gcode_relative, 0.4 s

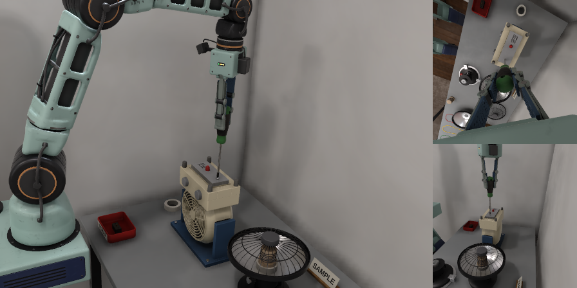R 492 53 402, -1 1 -100, 77 63 0, 31. Base. Camera -111 -945 841, 47 79 -40, 87 -48 7

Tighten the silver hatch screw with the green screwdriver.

G91 G1 X-1.4 Y-0.5 Z-6.6 A0.2 B0.0 C-20.7 S21.7
